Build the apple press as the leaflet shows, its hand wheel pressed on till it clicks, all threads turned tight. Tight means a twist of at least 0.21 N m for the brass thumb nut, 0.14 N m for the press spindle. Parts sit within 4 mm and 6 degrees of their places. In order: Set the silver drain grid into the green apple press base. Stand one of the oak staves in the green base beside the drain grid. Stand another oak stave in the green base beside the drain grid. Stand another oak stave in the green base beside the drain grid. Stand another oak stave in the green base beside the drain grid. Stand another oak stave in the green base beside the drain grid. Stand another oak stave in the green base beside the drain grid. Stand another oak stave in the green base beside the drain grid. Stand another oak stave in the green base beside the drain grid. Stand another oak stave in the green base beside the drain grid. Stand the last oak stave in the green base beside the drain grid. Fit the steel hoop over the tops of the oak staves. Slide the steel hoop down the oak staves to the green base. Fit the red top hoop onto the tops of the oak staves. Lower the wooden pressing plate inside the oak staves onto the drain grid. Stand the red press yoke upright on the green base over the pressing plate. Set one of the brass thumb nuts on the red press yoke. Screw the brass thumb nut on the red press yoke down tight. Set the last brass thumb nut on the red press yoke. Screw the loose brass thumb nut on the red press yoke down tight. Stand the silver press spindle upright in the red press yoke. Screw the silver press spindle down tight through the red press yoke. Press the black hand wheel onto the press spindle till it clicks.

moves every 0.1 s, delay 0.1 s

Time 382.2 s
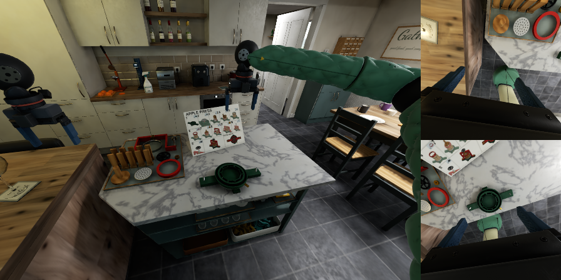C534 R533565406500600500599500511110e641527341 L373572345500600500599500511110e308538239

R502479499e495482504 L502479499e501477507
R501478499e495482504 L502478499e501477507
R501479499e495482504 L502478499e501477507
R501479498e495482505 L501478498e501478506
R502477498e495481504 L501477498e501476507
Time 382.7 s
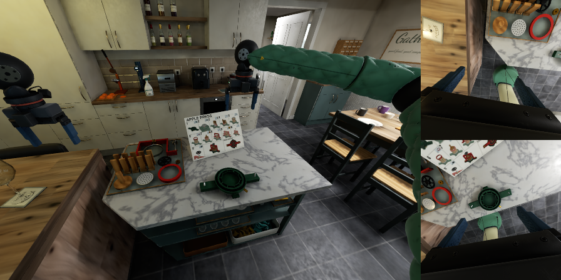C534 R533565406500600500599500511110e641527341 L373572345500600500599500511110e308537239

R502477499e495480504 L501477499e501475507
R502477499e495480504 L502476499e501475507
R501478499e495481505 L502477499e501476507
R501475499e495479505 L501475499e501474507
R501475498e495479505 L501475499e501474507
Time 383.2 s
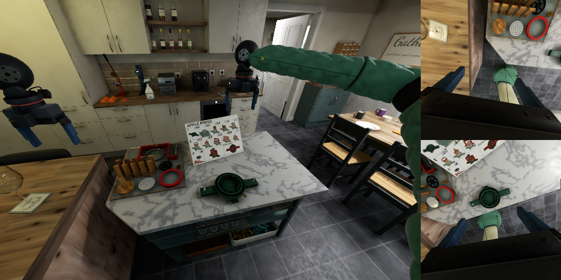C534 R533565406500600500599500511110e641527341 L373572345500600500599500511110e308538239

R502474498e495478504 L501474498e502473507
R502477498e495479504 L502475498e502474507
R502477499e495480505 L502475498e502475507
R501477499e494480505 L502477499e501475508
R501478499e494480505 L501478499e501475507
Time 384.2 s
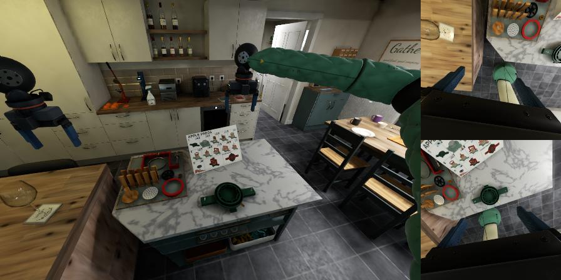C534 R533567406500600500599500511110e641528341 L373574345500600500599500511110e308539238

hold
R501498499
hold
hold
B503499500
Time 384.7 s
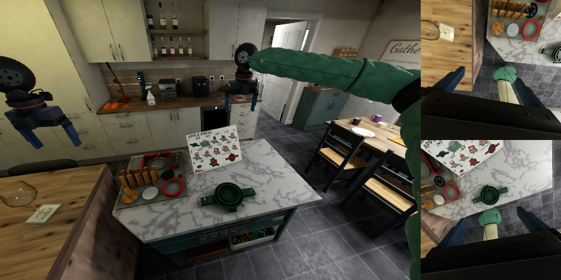C534 R533567406500600500599500511110e641528341 L373574345500600500599500511110e308538238

B507498500
B511497500
L502499501 B515496500
B520495500
B524494501
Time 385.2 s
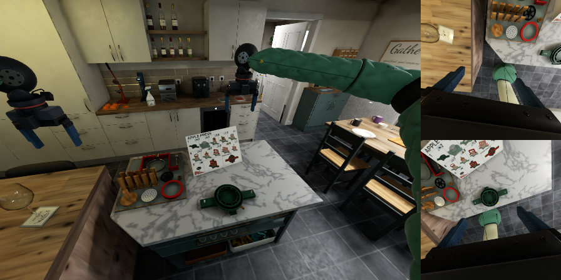C534 R533567407500600500599500511110e641528341 L374574346500600500599500511110e308538239

B527493501
B530491501
B532491500
B534491500
B534491500
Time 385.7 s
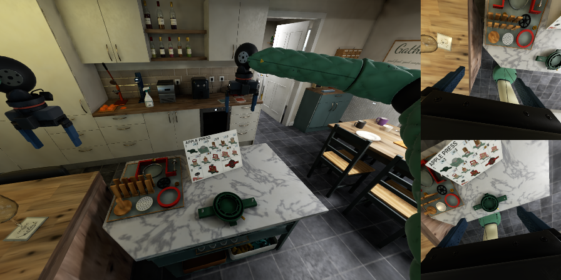C534 R533567406500600500599500511110e641528339 L374574345500600500599500511110e308538237

B534490501
B534490501
B534491500
B532492500
B530492500
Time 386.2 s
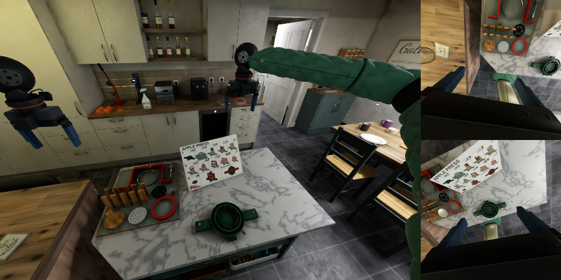C534 R533567406500600500599500511110e641528339 L373574345500600500599500511110e308538236

B527493501
B523494501
B519495500
B515495500
B511497500
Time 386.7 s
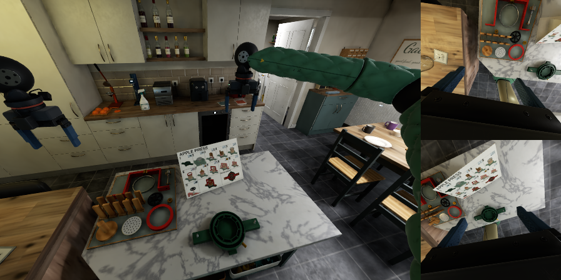C535 R533567405500600500599500511110e641528339 L373574344500600500599500511110e308539236

B507498500
hold
hold
hold
hold
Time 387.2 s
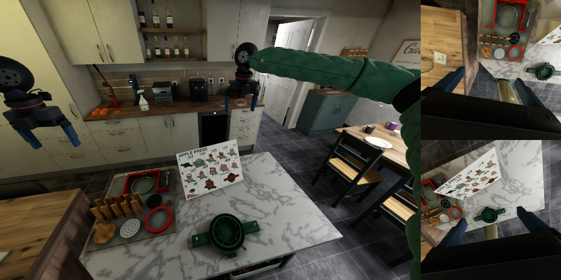C534 R533567405500600500599500511110e641528340 L373573345500600500599500511110e308539237

hold
hold
L505513499500498500500
L508530497500496500500
L510545496500495500500
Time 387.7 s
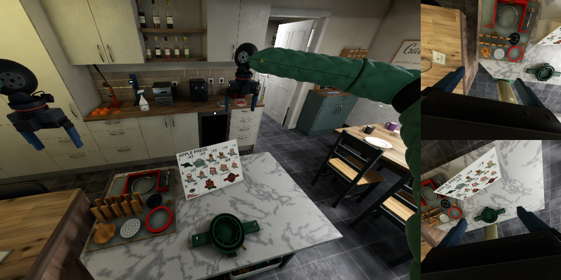C534 R533567406500600500599500511110e641528341 L374577345500600500599500513110e308539238

L511551496500494500500
L512555495500493500500e501507511
L512556496501492500500e501506511
L513556496501493500500e502504514
L513557496500493500500
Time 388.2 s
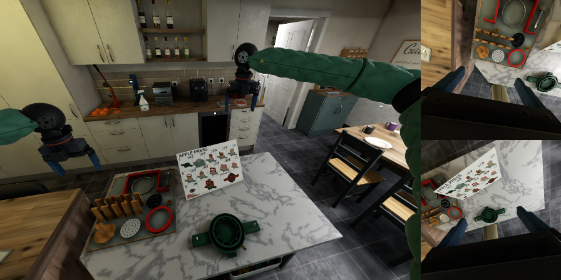C534 R533567406500600500599500511110e641528341 L379605344500600500597500525110e307544239

L513557496500493500500
L512555496500493500500
L512556496501493500500e504505524
L512556496501493500500e505504527
L512555496501493500500e506506529
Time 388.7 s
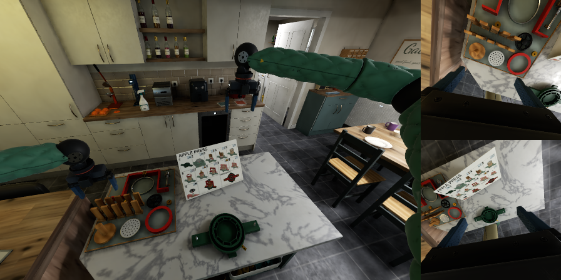C534 R533567406500600500599500511110e641528341 L385636342500600500593500537110e308549246

L512557496500493500500e507511532
L512555496500493500500e508512533
L512556496500493500500e509513535
L512555496501493500500e510514535
L512556496501492500500e512516538
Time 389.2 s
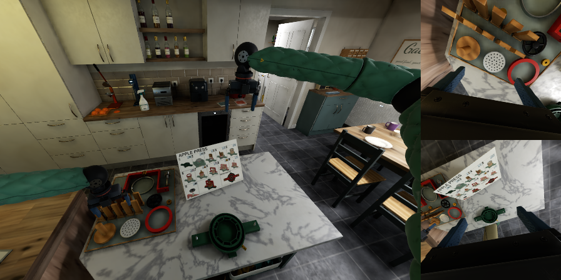C534 R533567406500600500599500511110e641528340 L391665341500600499588500548110e311554258

L513557496500493500500e514519539
L512555497500493500500
L509545497501495500500e510530522
L507535497501496500500e507532512
L504518498e503523504
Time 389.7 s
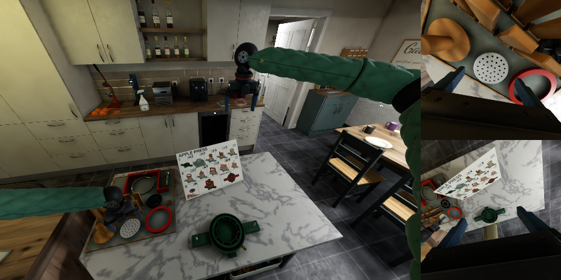C534 R533567405500600500599500511110e641528340 L396692339500600500582500558110e315564272

Le503512505
hold
L501497499
hold
hold
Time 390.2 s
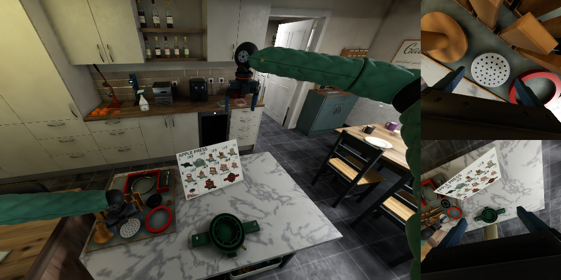C534 R533566406500600500599500511110e641528340 L396695339500600500581500559110e316570272

L502498499
L502497499
hold
hold
hold
L501505499
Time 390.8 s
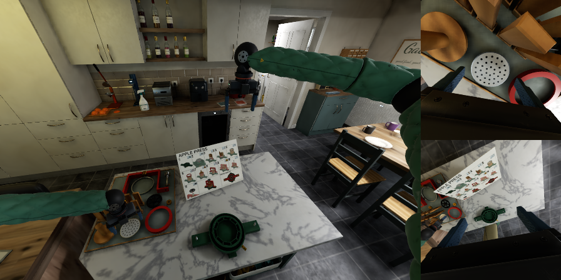C534 R533567405500600500599500511110e641528340 L396695339500600500581500559110e316570271

L500513499
L500516499
L499514499
L500508499
hold
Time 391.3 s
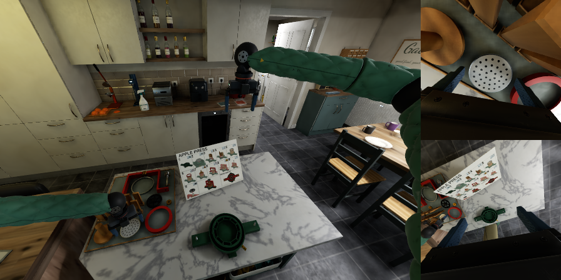C534 R533567406500600500599500511110e641528340 L396701339500600500581500559110e317572273

hold
hold
hold
L501499499500499500460
L501499499500499500460
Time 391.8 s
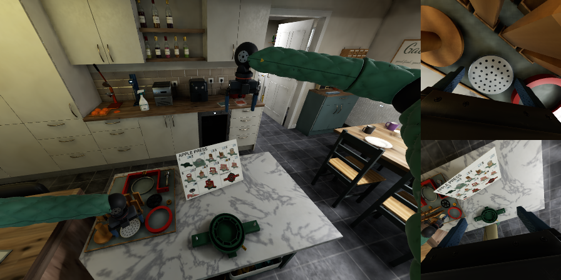C534 R533566405500600500599500511110e641528340 L396702339500600500581500559110e317573274

L501498499500500501460
L501498499500500501460
L501498499500500500490
L501498499500500500490
L502496499500500500490e504498509
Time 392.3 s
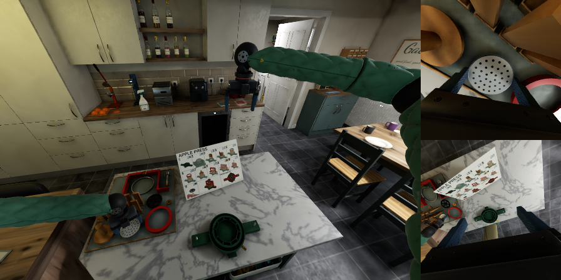C534 R533567405500600500599500511110e641528340 L396702339500600500581500559094e317573274

L506486499e503494508
L513475498500501500500e502493506
L531477497500503500500e508496519
L548485497500505500500
L560491497500506500500
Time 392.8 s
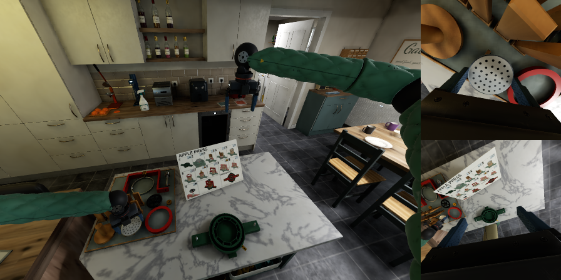C534 R533567405500600500599500511110e641528340 L402696339500600500581500558094e317571275

L561492497500506500500e527509547
L559493496500505500500e530510547
L558492496500505500500e532508547
L558493495500505500500e535509547
L558492496500506500500
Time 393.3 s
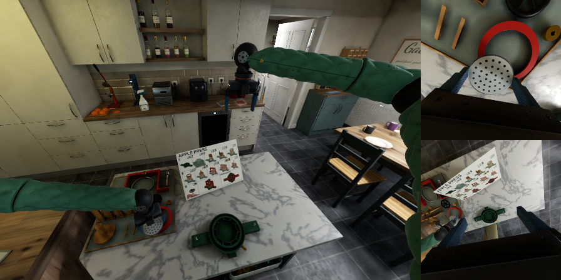C534 R533567405500600500599500511110e641528340 L431692338500600500587501550094e330575297

L560492496500506500500
L559492496500505500500e542511543
L559493496500505499500e545509542
L559493496500506499500e547509540
L558493496500506500500e549512537
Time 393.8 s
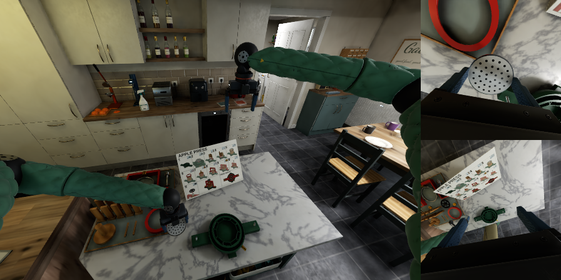C534 R533567405500600500599500511110e641528340 L461689337500600500591501541094e349580319

L557492496500505500500e550510535
L557492496500505499500e552509532
L557493496500505499500e553507530
L558492496501506500500
L557493496501506500500
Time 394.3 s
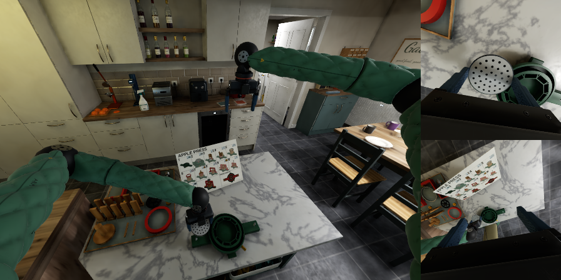C535 R533567405500600500599500511110e640528340 L491686335500600499595500532094e374584336

L557493496500506500500e554510521
L555495496500505499500e553508518
L539505497500503499500e540510511
L522515497500502499500
L507514498
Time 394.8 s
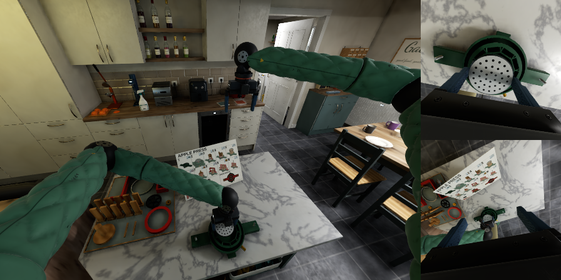C535 R532567405500600500599500511110e639528340 L517685334499600500597501524094e400588347

hold
hold
L499498499
hold
hold
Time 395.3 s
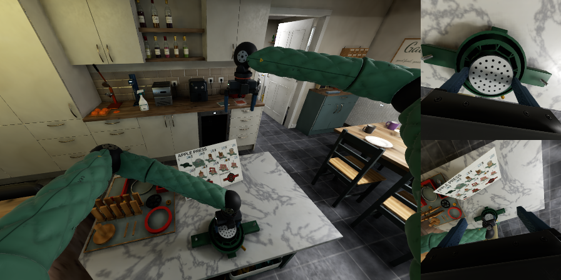C535 R532567405500600500599500511110e640527340 L520689334500600500597500523094e402591347

L500505499
L499510498
L498513498
L498510498
L499506498
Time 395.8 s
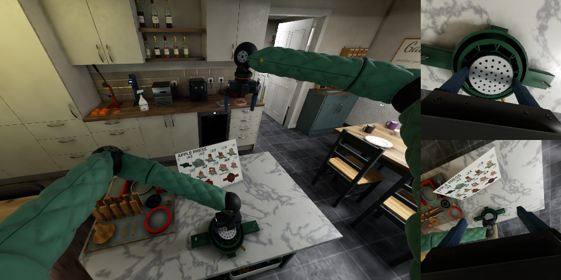C535 R532567405500600500599500511110e639528340 L520692334500600500597500523094e402593346

hold
hold
L500499499500500500514
hold
hold
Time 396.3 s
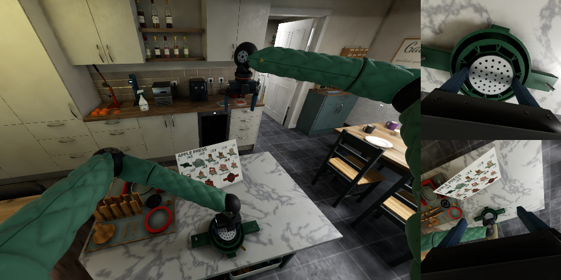C535 R532567405500600500599500511110e640528340 L520694334500600500597500523094e403595346

hold
L499498498
L499493498
L499487499
L499488499
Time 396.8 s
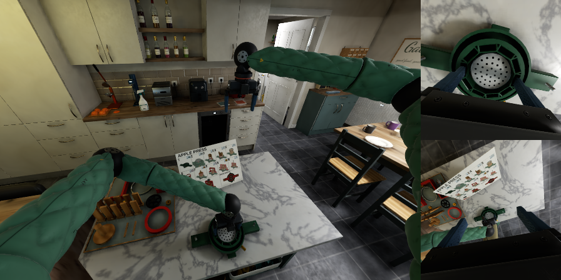C535 R532567405500600500599500511110e639528340 L520694333500600500597500523108e403594346

Le502497501
hold
hold
hold
hold
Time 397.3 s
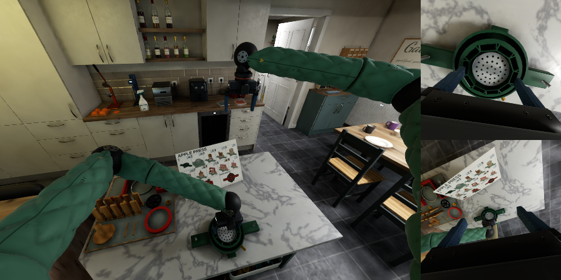C535 R532567405500600500599500511110e639528340 L520691334500600500597500523108e403592346

L498499499
hold
L498499498
hold
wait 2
L486496502500495500460
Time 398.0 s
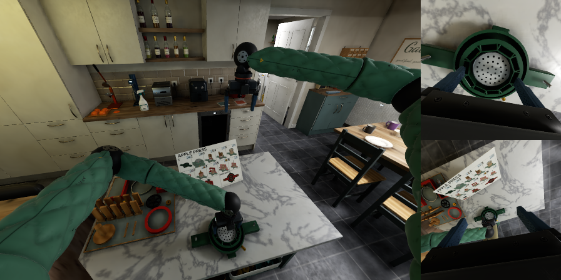C535 R532567405500600500599500511110e639528340 L519691333500600500597500523108e402592346

L471493505500489500460e471495492
L455491509500484500460e456492487
L448489510500482500460e450490483
L444489511500480500460
L446488510500480500466
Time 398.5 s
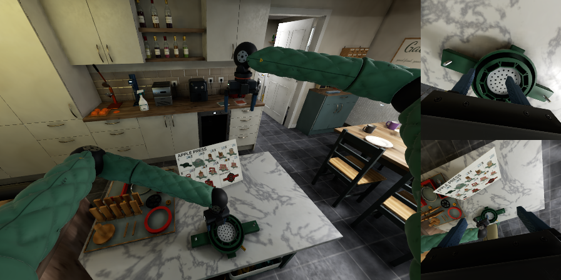C535 R532567405500600500599500511110e639527340 L504688337500600500591500542060e385589341

L445489510500480500500e450490474
L446488511500480501500
L447489511500480501500
L445489512500480500500e455490468
L445489511501480500500e456487467
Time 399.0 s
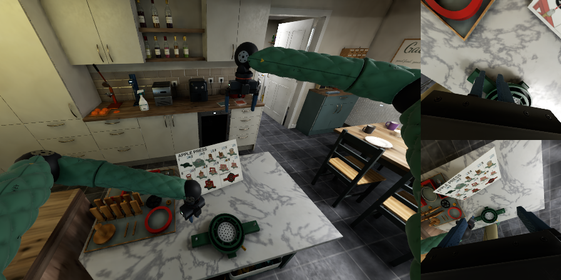C535 R533567405500600500599500511110e640528340 L477683343500600499571501571026e360584327

R498498498 L445489511501481500500
L445489510500481500500
L445489511500480500500e465489465
L446488511500480501500
L446489511500480501500
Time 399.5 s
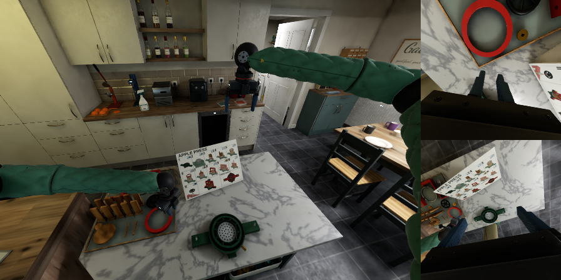C534 R533567405500600500599500511110e641528340 L449678349501600500542500591026e338578308

L446489511500480500500
L447489511500480500500e478490469
L446488512500480501500e480488471
L447488511500480501500e482492471
L447489511500480500500e484493472
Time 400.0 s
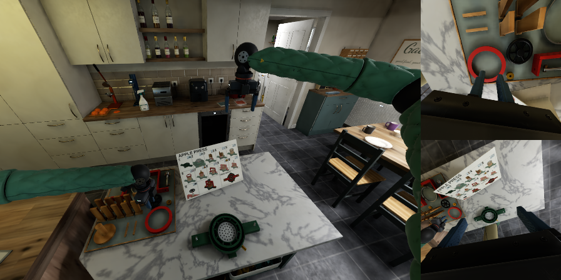C534 R533567405500600500599500511110e641528340 L421672355500600500507500600026e324572288

L449491510500482500500
L460497508500486500500
L474504505500490501500
L490505503501495501500
L497502501
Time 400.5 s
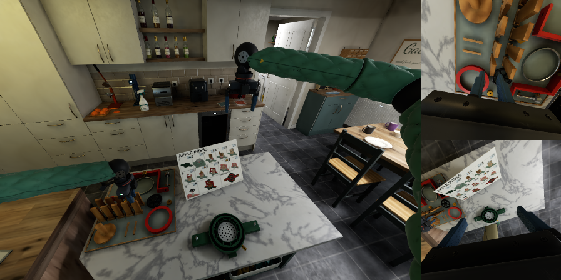C534 R533567405500600500599500511110e641528340 L399670360500600499479501598026e317570275

hold
hold
L501498498500500500500
hold
L501503499
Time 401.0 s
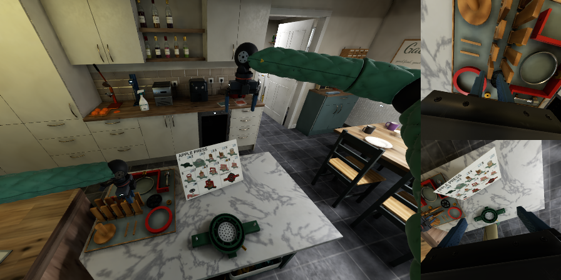C534 R533567405500600500599500511110e641528340 L398671360500600500477500597026e316570274

L502512499
L502519499
L502520499e507509513
L502515499e507506513
L501507499
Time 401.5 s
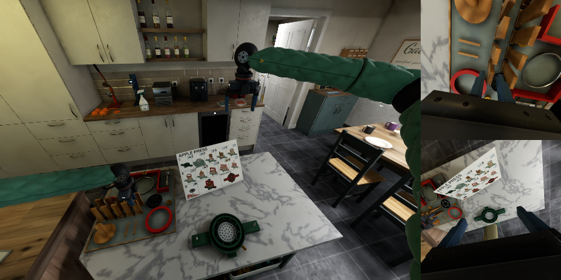C534 R533567405500600500599500511110e641528340 L398678360500600500477500597026e318573276

hold
hold
hold
hold
hold
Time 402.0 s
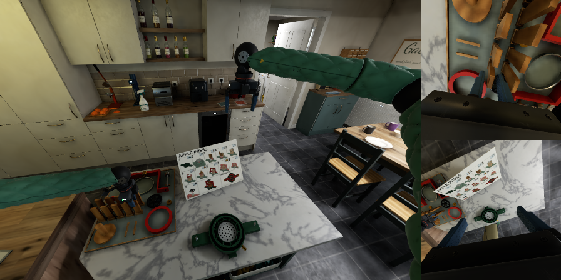C534 R533567405500600500599500511110e641528340 L398680360500600500477500597026e318573276

L503498500
hold
L503498499
hold
hold
L501498499500500500474
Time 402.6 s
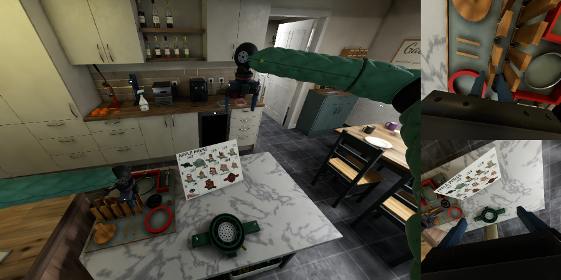C534 R533567405500600500599500511110e641528340 L399680360500600500477500597026e318573277

hold
hold
hold
L501497499
L501485499
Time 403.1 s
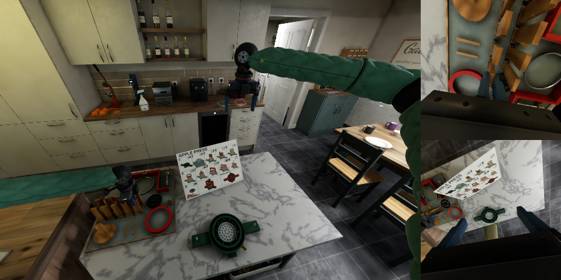C534 R533567405500600500599500511110e641528340 L399680360500600500477500597009e318573277

L504471498500502500500
L517463496500506500500
L532463494500510500500e508489519
L545475492500514501500
L553488491500517501500
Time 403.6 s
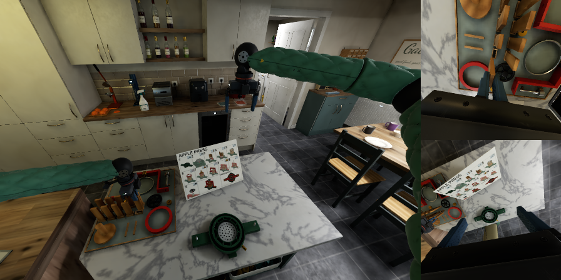C534 R533567405500600500599500511110e642528340 L407666359500600500487500599009e318569277

L558497489499518500500
L556498490499518500500e525506542
L556498489500518500500e528505543
L555497489500518499500e529503542
L556497488500518499500
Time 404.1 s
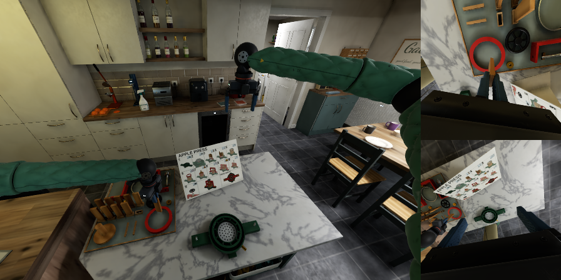C535 R533567405500600500599500511110e641528340 L435665354499600500519500598009e328570295

L555497489500518500500
L557497488500519500500e540507544
L555498489500518500500e541505542
L556498489500518500500e543506541
L556498489500518500500e545508539
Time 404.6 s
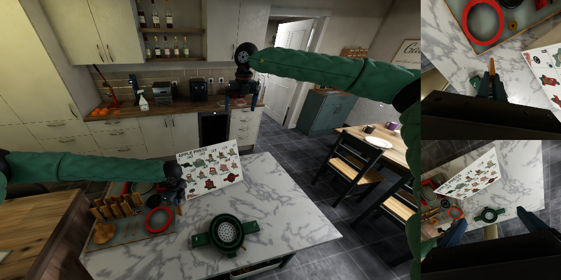C534 R533567405500600500599500511110e641528340 L463664349499600500550500587009e345572316

L554497489500518499500e547505536
L555497488500519499500e549504535
L555497489500519499500e552505533
L555498489500518500500e552506531
L555498489500518500500e553507528
